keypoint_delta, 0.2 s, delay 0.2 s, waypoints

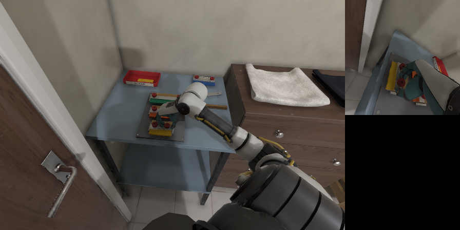R -15 555 478, 1 100 0, -93 1 36, 30, tips 15 24 124, 24 69 125, 6 69 125, -10 40 65, -22 39 60. Base. Head -39 44. Camera 611, 1 72 70, 100 -2 0

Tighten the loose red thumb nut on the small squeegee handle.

R501499502476501518516500479t501518495i499490498m500491498r500500498l501500497 B500500499 E505502
